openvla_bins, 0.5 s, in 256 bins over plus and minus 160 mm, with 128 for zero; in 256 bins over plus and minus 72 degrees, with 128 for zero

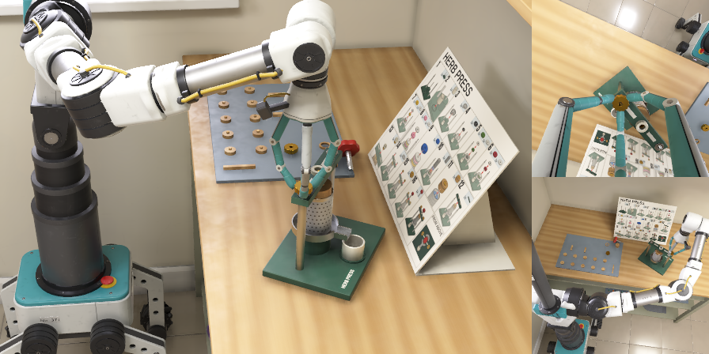R 65 16 1481, -1 83 55, 2 -55 83, 26, tips 0 -19 199, 17 10 199, -16 10 199. Base. Camera 1025, 2 -83 -55

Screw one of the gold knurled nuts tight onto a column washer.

128 128 128 126 214 185 16 128 128 128 128 128 128 128 128 128 128 128 128
